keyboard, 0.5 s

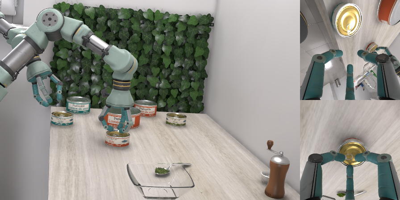R -66 473 1560, 0 100 -1, 97 1 23, 26, tips 0 -21 133, 18 11 133, -19 10 133. L -323 417 1689, 53 80 -29, 77 -30 57, 44, tips 0 30 146, 25 -15 146, -26 -15 147. Camera 523, 2 22 98, 100 -10 0

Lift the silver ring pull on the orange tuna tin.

R> a2 f5 s1 e6 j1 L> x1
